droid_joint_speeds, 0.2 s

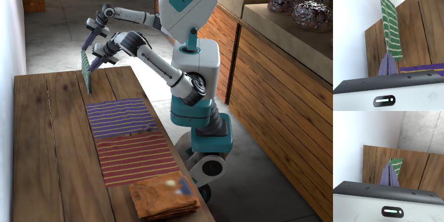R joints 100 54 -86 74 -93 71 -90, 662 -371 976, 53 10 -84, -78 -32 -54, 2. L joints 127 -3 -118 86 -90 48 20, 563 -123 973, 61 -25 -75, -78 -32 -53, 2. Torso joints 262. Base. Camera 99 1638 1864, 3 -85 -53, -100 -7 6

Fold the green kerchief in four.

[-0.10, -0.04, -0.02, 0.04, -0.15, -0.27, 0.13, 0.98, -0.05, -0.04, -0.13, -0.05, -0.20, -0.06, 0.05, 0.99, 0.000, 0.000, 0.000, 0.00]
